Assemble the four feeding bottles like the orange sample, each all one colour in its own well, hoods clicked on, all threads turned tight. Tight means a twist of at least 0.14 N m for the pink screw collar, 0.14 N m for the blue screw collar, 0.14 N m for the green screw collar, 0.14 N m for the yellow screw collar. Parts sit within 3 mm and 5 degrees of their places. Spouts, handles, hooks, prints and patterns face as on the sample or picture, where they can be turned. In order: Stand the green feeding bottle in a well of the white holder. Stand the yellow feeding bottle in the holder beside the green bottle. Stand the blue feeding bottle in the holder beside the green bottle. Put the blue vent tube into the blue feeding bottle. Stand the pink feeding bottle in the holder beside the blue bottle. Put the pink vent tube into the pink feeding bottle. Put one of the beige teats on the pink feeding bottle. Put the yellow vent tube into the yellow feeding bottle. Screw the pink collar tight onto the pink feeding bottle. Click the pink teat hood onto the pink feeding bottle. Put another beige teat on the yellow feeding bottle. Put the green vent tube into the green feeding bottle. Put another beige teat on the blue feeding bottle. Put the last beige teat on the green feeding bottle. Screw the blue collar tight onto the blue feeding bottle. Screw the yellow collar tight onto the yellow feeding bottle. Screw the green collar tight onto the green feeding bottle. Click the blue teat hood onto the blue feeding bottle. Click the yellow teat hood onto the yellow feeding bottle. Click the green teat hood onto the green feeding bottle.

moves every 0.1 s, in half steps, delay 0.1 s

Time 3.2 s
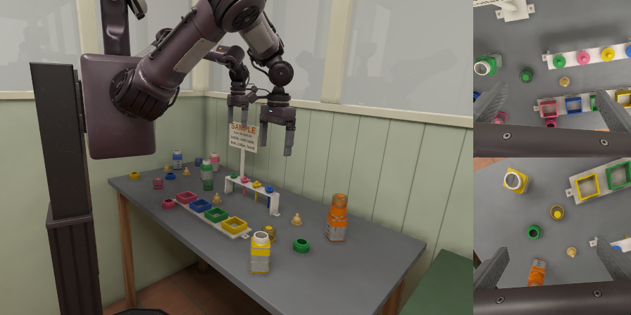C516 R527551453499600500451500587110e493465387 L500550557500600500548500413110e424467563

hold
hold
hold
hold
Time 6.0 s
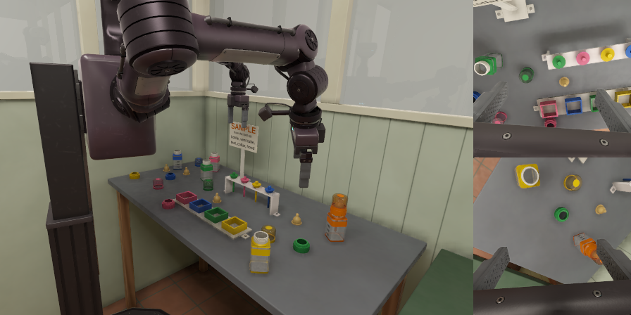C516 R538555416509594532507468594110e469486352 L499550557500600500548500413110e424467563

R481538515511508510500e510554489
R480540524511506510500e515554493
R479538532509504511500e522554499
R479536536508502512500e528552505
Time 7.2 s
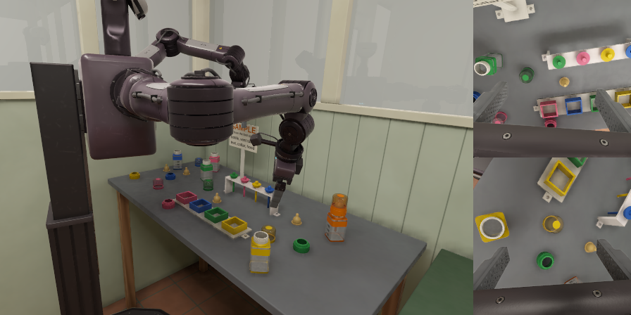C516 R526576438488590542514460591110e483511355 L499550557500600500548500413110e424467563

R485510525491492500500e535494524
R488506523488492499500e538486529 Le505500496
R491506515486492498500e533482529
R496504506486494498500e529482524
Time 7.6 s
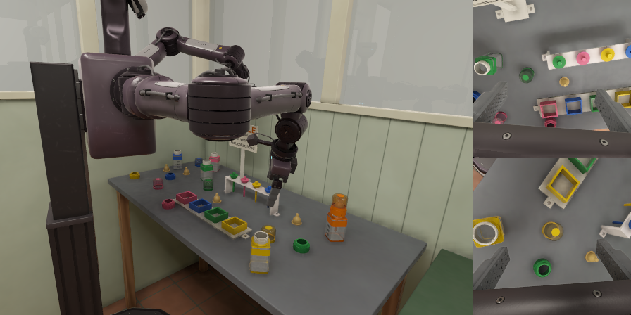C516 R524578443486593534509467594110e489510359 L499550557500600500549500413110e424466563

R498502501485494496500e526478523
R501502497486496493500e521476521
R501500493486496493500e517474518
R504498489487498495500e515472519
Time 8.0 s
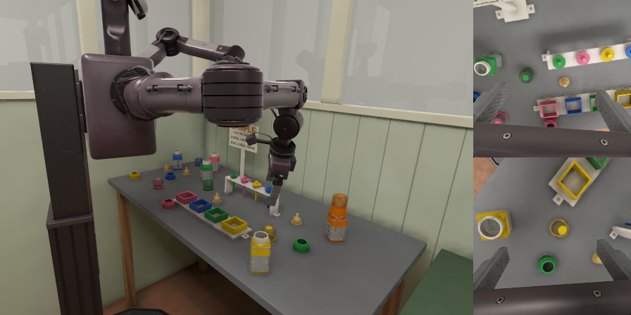C516 R524580443488597523504477597110e494506364 L499550557500600500548500413110e424466563

R507496486486498493500e514468520
R508494483486500493500e511468519
R508492483486500493500e509472516
R509492481489500494500e507474515
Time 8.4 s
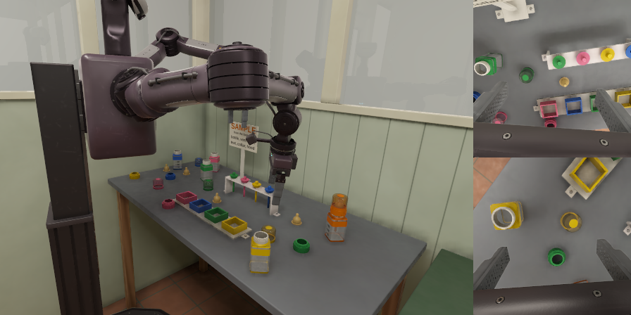C516 R527579440493599513502488599110e496500367 L499550557500600500548500413110e424466563

R509492481489502494500e506476513
R508492483490502493500e504476514
R506494484491502495500e503478512
R507492486493502494500e502482510
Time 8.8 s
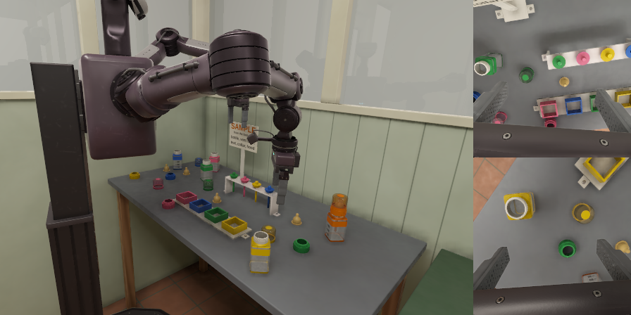C516 R529578436497600505503495600110e496495369 L499550557500600500548500413110e424466563

R506492489494502496500e504486509
R502494490495500498500e504486509
R501496493497500497500e503490507
Re503494505
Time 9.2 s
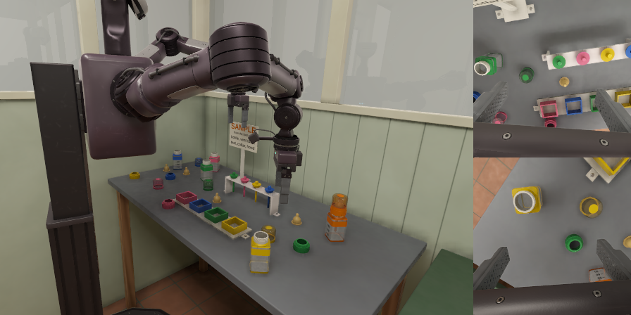C516 R531577433500600500504500600110e496492370 L499550557500600500548500413110e424466563

hold
R496498500
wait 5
R494496501
hold
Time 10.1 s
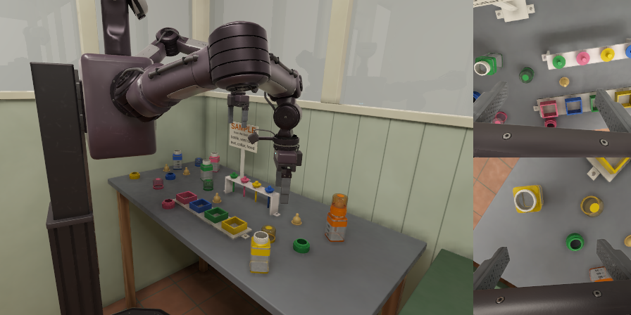C516 R531577433500600500504500600110e496492369 L499550557500600500548500413110e424466563

hold
R498498501
hold
L494506505
L485516511
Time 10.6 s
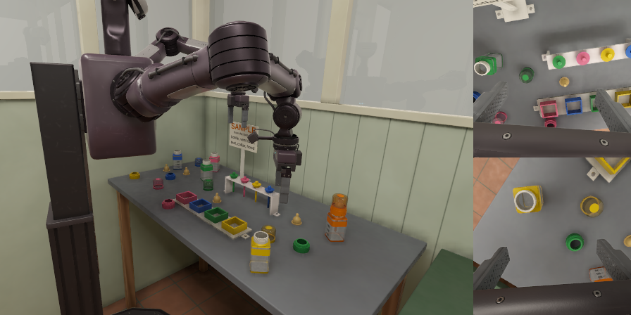C516 R531576433500600500504500600110e496491369 L499550557500600500548500413110e424466563

L472532526500500500462
L456552542
L444568556
L437578564e460550556
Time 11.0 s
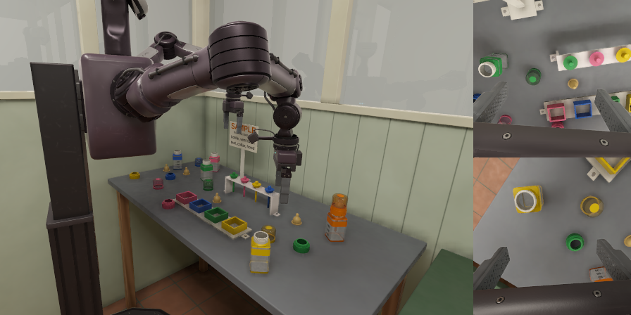C516 R531576433500600500504500600110e496491369 L493559564500600500548500412110e420469569

L433578566499502498500e454554554
L433576566e453560550
L433576566e454558543
L433578566e451560538
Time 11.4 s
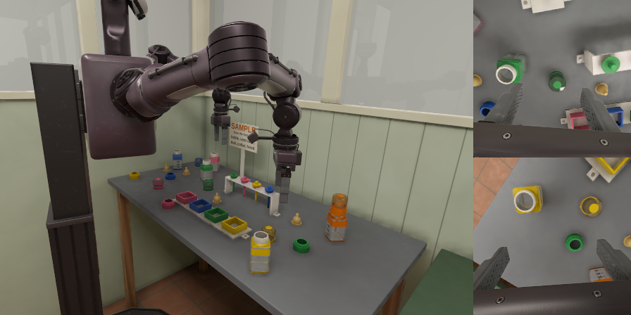C516 R530576433500600500504500600110e496492369 L479576578500600499548499412072e409481581

L436576562e453564532
L443572557e461560525
L455558547e472546515
L469538529e486534508
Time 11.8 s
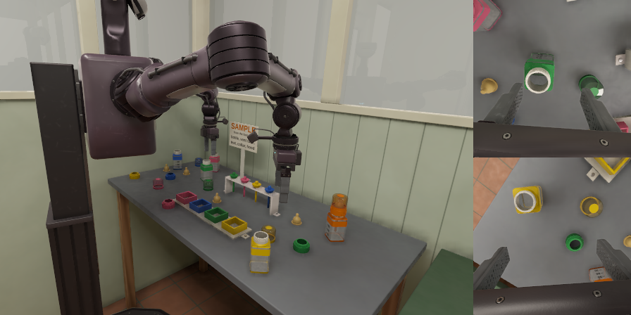C516 R530576433500600500504500600110e496492369 L466593592500600499548499412072e398494588

L483520515e494524505
hold
L497500499
L499498498500502500500
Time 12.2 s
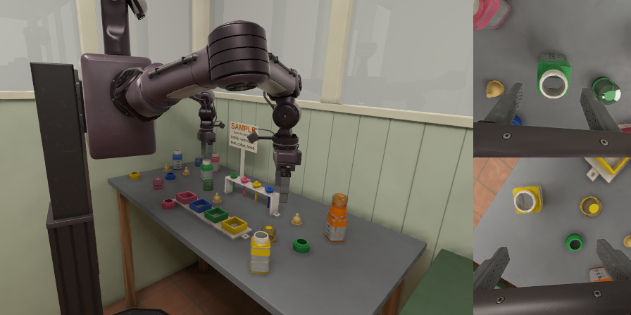C516 R530576433500600500504500600110e496491369 L463597595500600500548499412072e394499590

hold
hold
R490508493 L497510497
R483522486500500500462 L497526497
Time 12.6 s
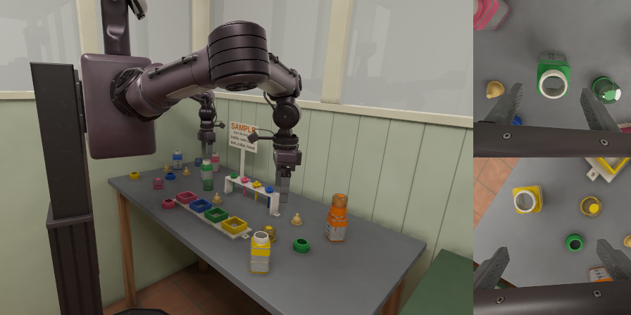C516 R530576433500600500504500600110e496491369 L463598595500600499547499412072e394499590

R471544476 L498540496502498499500
R459562468e484552470 L498548496
R454570462e477568464 L497546499e516530501
R456566463e474560468 L497538499e513528500
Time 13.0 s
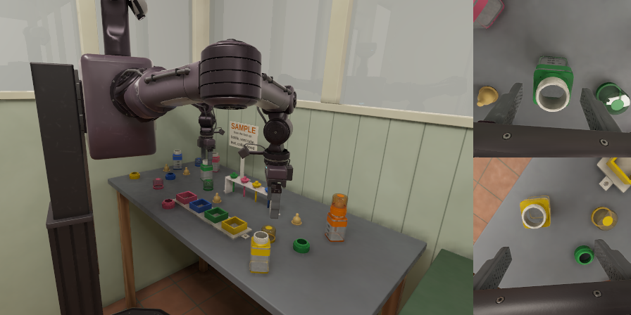C516 R523588427500600500504500600097e493499364 L463607595500600500548500412072e396503590

R467548471e479536479 L497530499500500500500
R479528483e489518490 L497520499500500500475
R490512493e499506498 L500508500
R495504498
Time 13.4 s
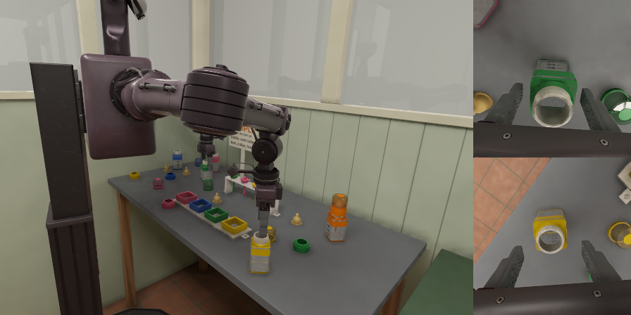C516 R517597422500600500504500600072e488509358 L463613595500600500548500412072e398507590

hold
hold
hold
L497498499
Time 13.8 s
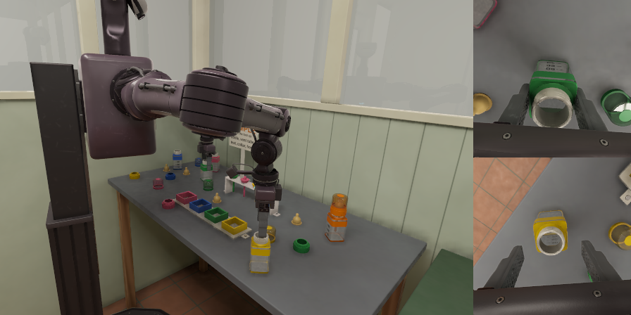C516 R517597422500600500504500600072e487509358 L463613595500600500548500412051e398507590

hold
L498496496500502500494
L499486489500510500500
L504470474500520500500
L508442450500538500500
L511420429500554500500
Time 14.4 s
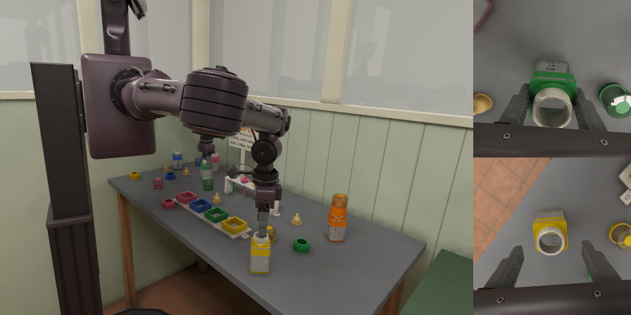C516 R517597422500600500504500600072e487509358 L463610592500600500541500409051e398505590

L513414413500568500500
L517422402500576500500
L519444397501580502500e543460484
L520470394499582503500
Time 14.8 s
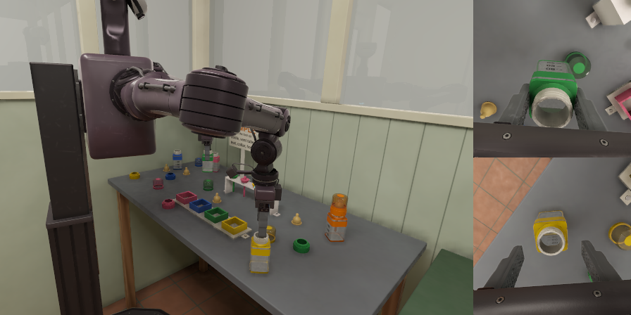C516 R517597422500600500504500600072e487509358 L467593574501600500492501400051e399498589

L518488395498584501500
L518496395497584499500
L518498395500582500500e572482469
L518498395500582500500e578478460
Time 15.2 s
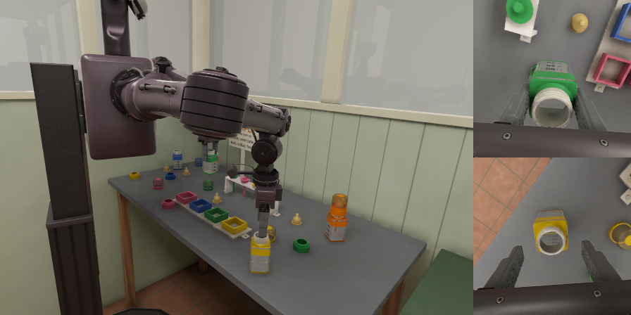C516 R517597422500600500504500600072e487509358 L471589550500600500434500425051e411493584

L518498395500584500500e577482456
L516500396498582501500e574488451
L518500395497582499500e573488442
L519500397499582498500
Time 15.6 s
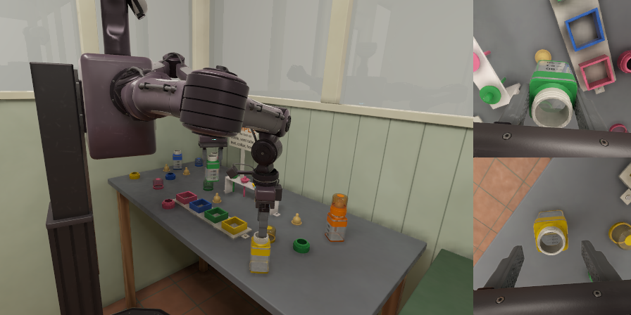C516 R517597422500600500504500600072e487509358 L476589527499600500402499480051e428488574

L518508395499584498500
L515522398500582500500
L515542407500574500500e564514420
L512556422497562499500e555524424
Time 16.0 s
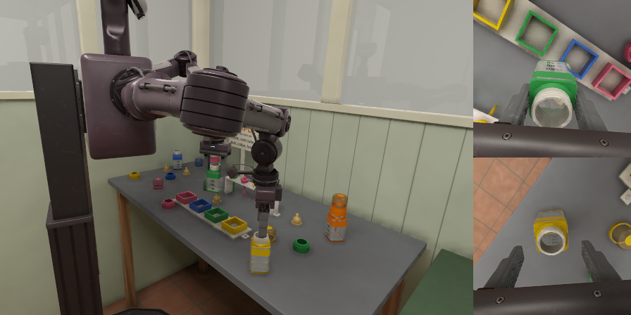C516 R517597422500600500504500600072e487509358 L480591504500600501409499542051e444488559

L508548446497544499500
L505532467499528498500
L500516487499514498500
hold
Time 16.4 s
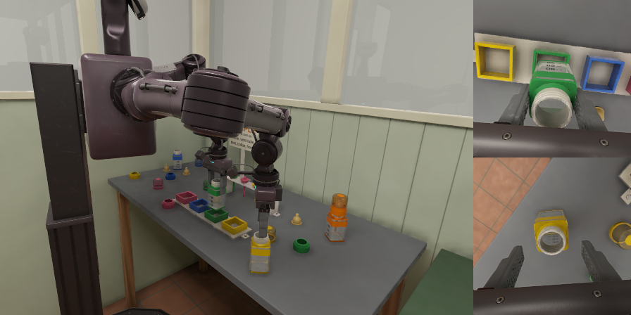C516 R517597422500600500504500600072e488509358 L483602490500600500431500572051e453492546

hold
hold
hold
hold
L496498502
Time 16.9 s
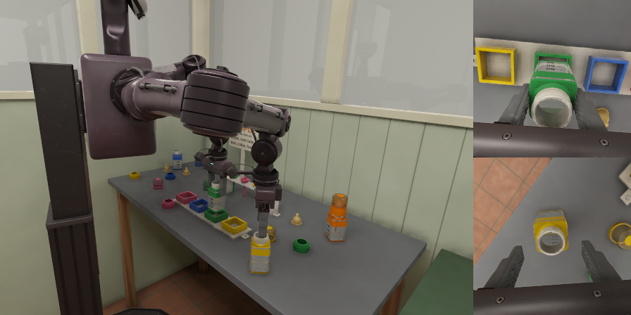C516 R517597422500600500504500600072e487509358 L483602490500600500432500573051e453492546

L495498503
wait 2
L498498501
hold
L498502501
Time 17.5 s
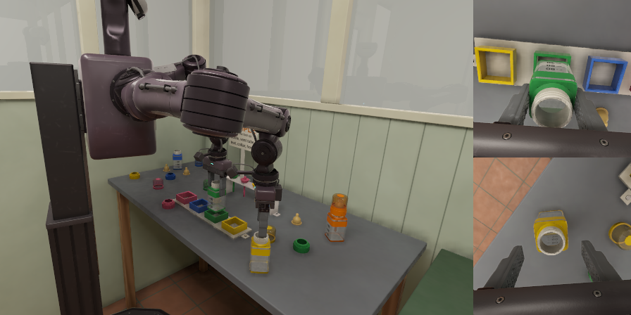C516 R517597422500600500504500600072e487509358 L482602490500600500432500573051e453492546

L498508501500498500500
R498504501 L498512501
R497518499 L500514500
R497532497498500501500 L500514500
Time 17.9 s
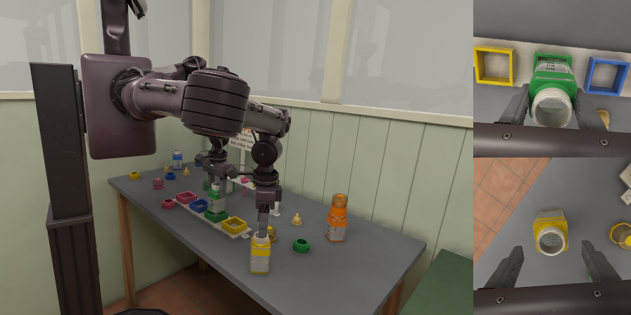C516 R517598422500600500504500600072e488509358 L483604490500600500431500572051e454493546

R497544499 L498514501
R497546499e511510510 L496518500e504508498
R497542499e508516507 L499520503e507514490
R498534501 L499520503
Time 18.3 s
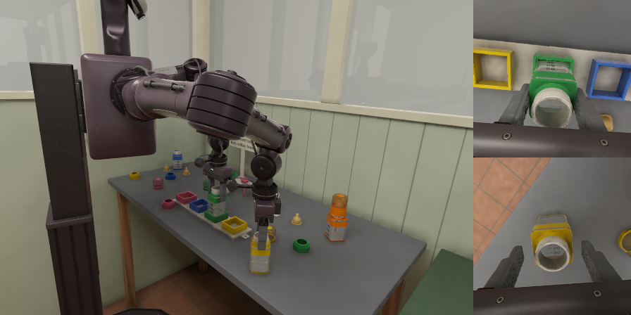C516 R517608421499600499504501600072e490510360 L483608490500600499431500572051e455496545

R498524501 L499514503
R496514502502500499475 L499508503502498499515
L499504503
L499500503
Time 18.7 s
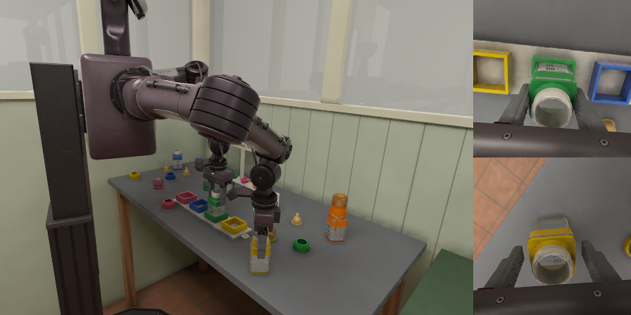C516 R517613422500600500504500600072e491512361 L483611490499600500431500572051e455498544

hold
hold
hold
hold
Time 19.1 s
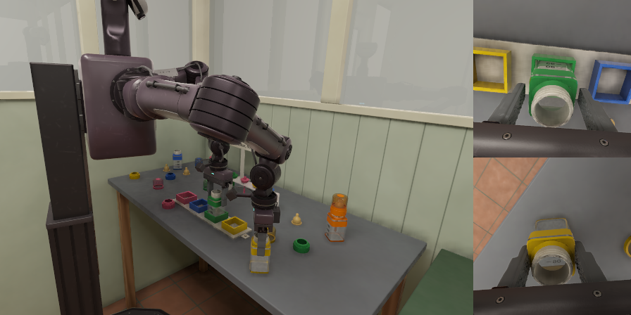C516 R517613422500600500504500600051e491512361 L483611490499600500430500572066e456498544

R497498499499500498494
R496496502499496498500 L496492500
R496492506500488500500 L496478502
R495484513500474500500 L498456501
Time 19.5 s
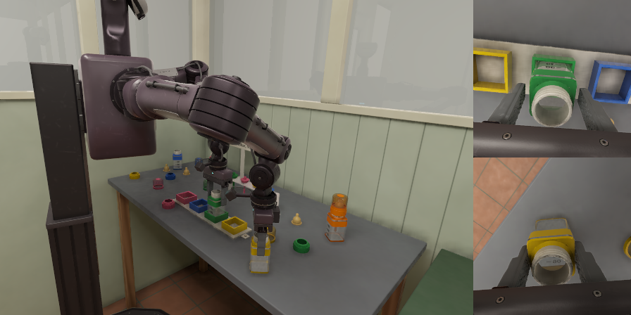C516 R517613422500600500501500600051e491512361 L483610490500600500431500572066e455498544

R492476521500456500500 L498434501
R488470527500442500500 L494428507500502500500
R486464533498430501500 L490440516
R486462537500422500500 L481460535500504500506
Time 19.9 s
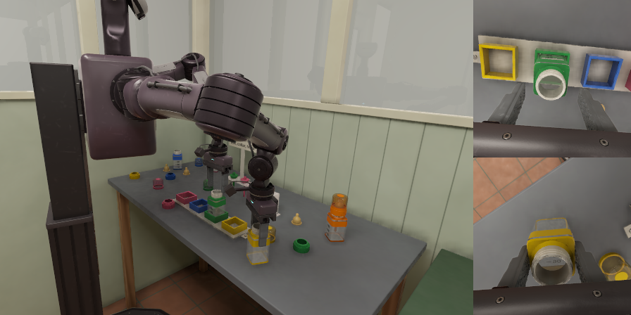C516 R516608426500600500465500594051e492511362 L482597491500600500431500572066e452490547

R484464538500420500500 L471482562500508500500e464476547
R485466535500422500500 L461496584500510500500e453482561
R486470537500422500500 L452498601500510500500e439486572
R486480537500422500500 L447500610500512500500e425486576
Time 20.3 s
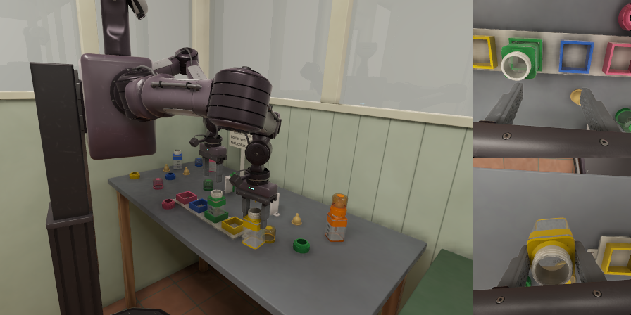C516 R513600434500600500418500557051e497508366 L476593506500600500436500576072e444485557

R485488535500420500500 L448500612500512500500e415486574
R485494535500420500500 L448498612500512500500e408492569
R485496535500422500500 L448498612500512500500e398514571
R485498535500422500500 L447500610500512500500e386550577
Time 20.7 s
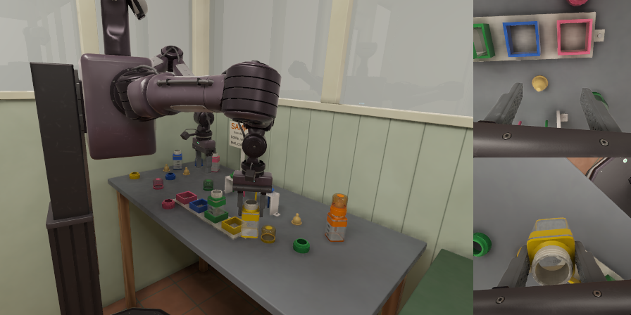C516 R510598442500600500400500499051e502506373 L465593530501600500443500582072e425482574

R485498535500420500500 L448500612501512502500e380564568
R485498535500420500500 L446500613501514502500e387542541
R487498534502422499500 L446500613503514501500
R487498534502422499500 L448498612502512499500
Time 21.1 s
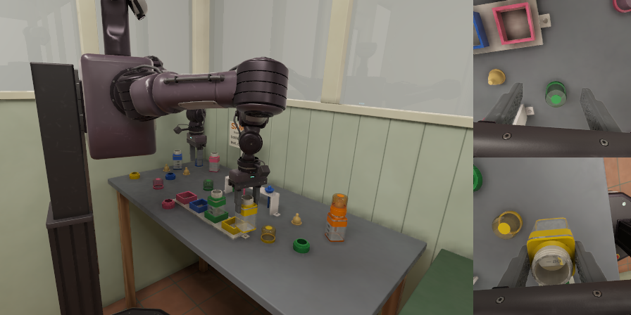C516 R508598451500600500419500442051e507504381 L454593555500600499451500587072e398492588

R486500533500422500500e520486544 L451498608500512500500e402540507
R486500533500420500500e518484544 L450500611500512500500
R488498536500420500500e517488541 L448500612503512501500
R487498534500422500500e515490542 L450498611503514501500
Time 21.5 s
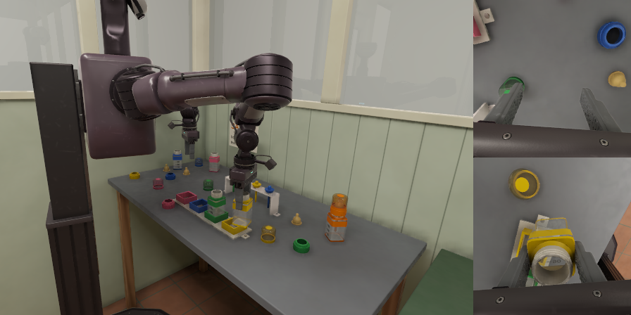C516 R505598458500600500466500406051e511501389 L443593580500600499459501591072e375500589

R488498532500422500500e512486545 L451498608500514500500
R488500532502420499500 L449498609500512500500
R486500533502420499500 L450496611503512501500
R487504530500428500500 L452496610503514501500
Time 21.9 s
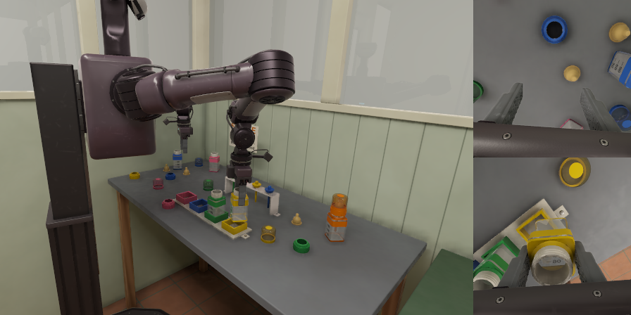C516 R502598466500600500526500404051e513499399 L431593605500600499468501595072e363506587

R490514527500436500500 L451498608503514501500
R494518520500450500500 L453500603502512499500
R496514511502468499500 L459502594502512499500
R495508504502482499500 L469508571503510501500
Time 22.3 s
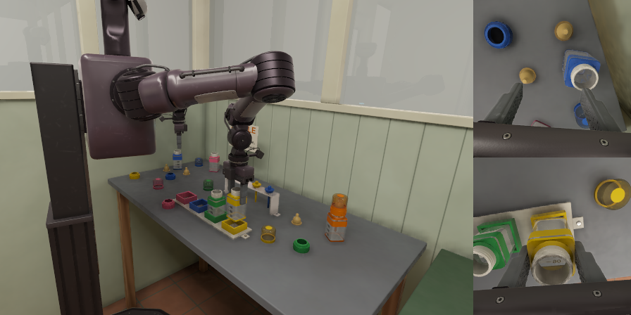C516 R501601472500600500565500424051e515499407 L420594629500600499477501597072e362507587

R497504499 L481516544
L490514522
L496506506502502499500
hold
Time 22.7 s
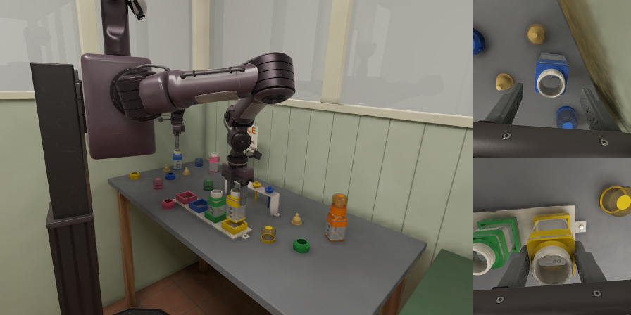C516 R500602473500600500569500427051e515499408 L417597638500600500481500598072e367506588

L498498496
hold
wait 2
R502500495 L502496495
L501496493
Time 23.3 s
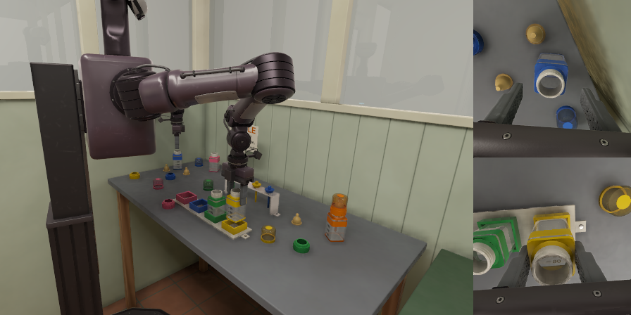C516 R500602473500600500569500427051e515499408 L417597638500600500482500598072e366506588

hold
hold
hold
R496502495
R493504494
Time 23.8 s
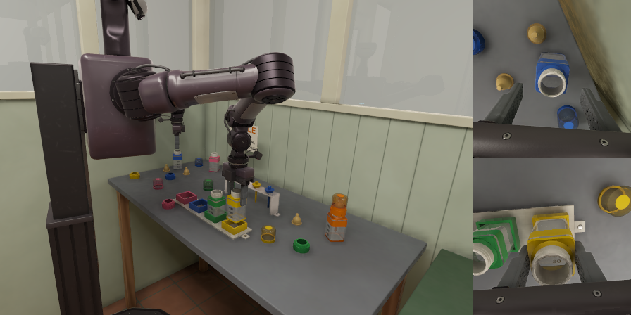C516 R501602472500600500569500427051e515499408 L417597638500600500482500598072e366506588

R495506494500502500500
R496508495e502498508 L500500496
R497510497 L498512496e511506504
R499512498 L498526496e515510504
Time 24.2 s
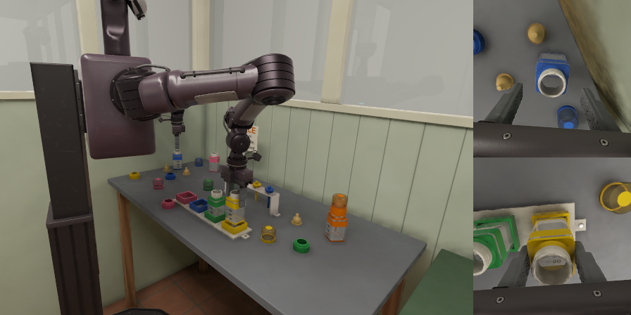C516 R500604472500600500568500427051e515499408 L417597638500600500482500598072e366506588

R499514498 L497540497e518514505
R498516496 L499546498e518512505
R500520496 L498544496e518514505
R501520497 L500536496e517512503
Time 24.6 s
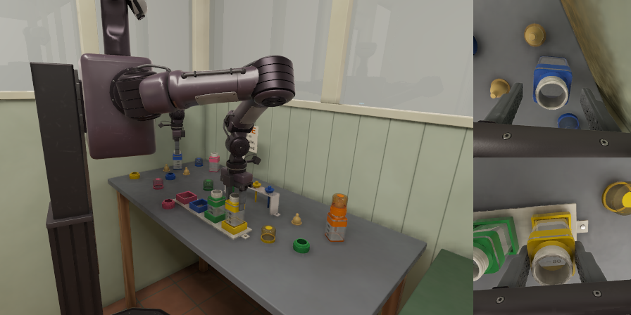C516 R499607472500600500568500427051e516501409 L417606638500600500482500598072e368509589

R499516498 L498528496e514510502
R499512498500500500515 L499518498500500500475
L499508498
R499500498
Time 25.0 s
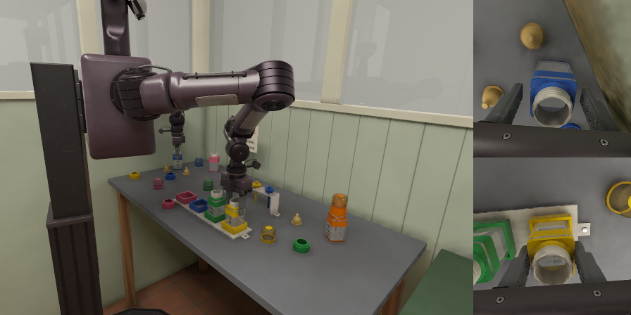C516 R500611472500600500568500427051e516503410 L417613638500600500482500598072e370511589

hold
hold
hold
hold
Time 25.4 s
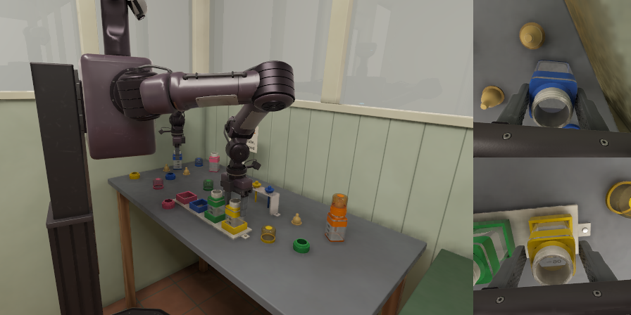C516 R500611472500600500568500427066e516503410 L417613638500600500482500598051e370511589

hold
R498498496 L498496496500500500494
R498486496 L501484493
R499470498 L504468485500502500500
R499446498 L512446464502508499500
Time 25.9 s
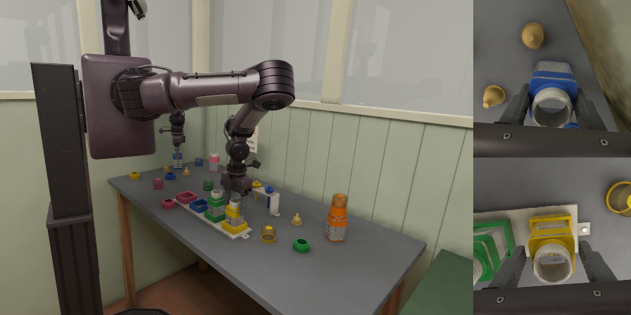C516 R500609472500600500568500427066e516503410 L417611637500600500482500598051e370511589

R499430498 L519430441500512500500
R506438504 L528434417500518500500
R516456515500500500464 L537450399500522500500
R534478535e501486535 L540474391498524501500
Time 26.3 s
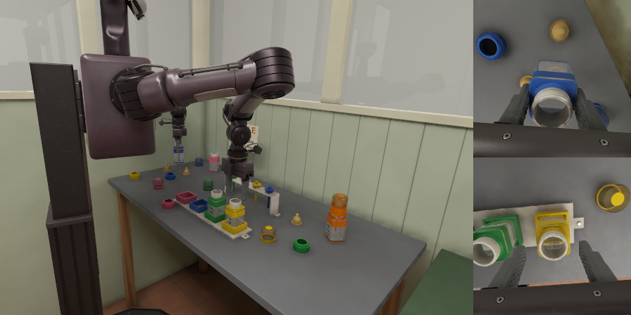C516 R500596473500600500568500427066e515497407 L422598623500600501493499600051e362510587

R551494558e504490556 L541490389498524501500
R565500576e503500573 L543498388498524501500
R574500585500498500500e500504581 L542500386498524501500
R576498588e495508590 L540500385499526498500
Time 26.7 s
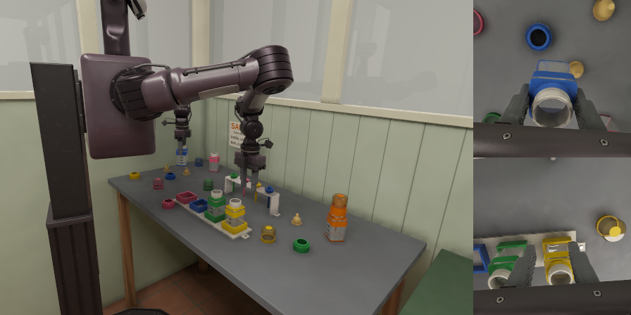C516 R513595487500600500568500427033e515495417 L432596599499600500511500599051e361510586

R575498587e490510593 L540498385499526498500
R569498578e484510589 L540498385498524501500
R559500565 L541500384498524501500
R543506546 L542500386500524500500
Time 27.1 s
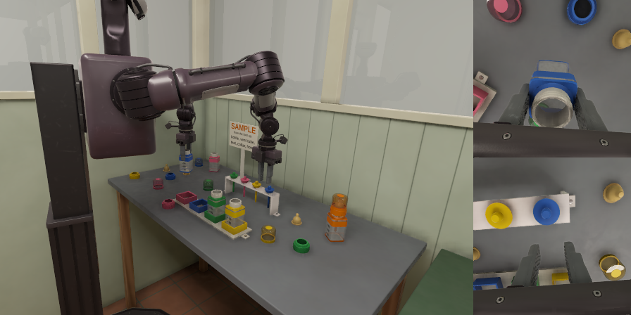C516 R529595506500600500569500427030e513496437 L441596574500600500530500595051e370508589

R527512525502498499500 L540498387500524500500e598480508
R510508508 L540498387497526499500e608480496
R502502499 L540496387499526498500
R498498496 L540496385500524500500
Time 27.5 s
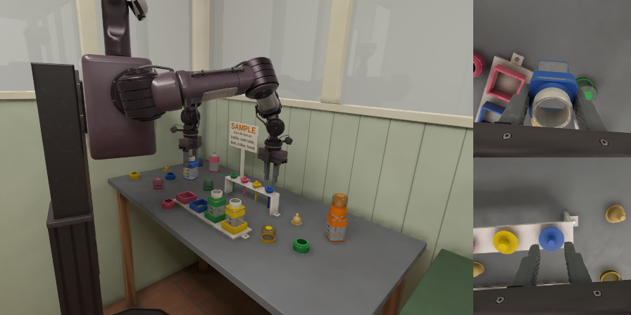C516 R534597512500600500569500428030e510499445 L450596550500600500548500588051e392504590

L540498387500524500500e627474466
L541500389498524501500e628472448
L540500391500524500500e616488442
L535510398499522498500e599506442
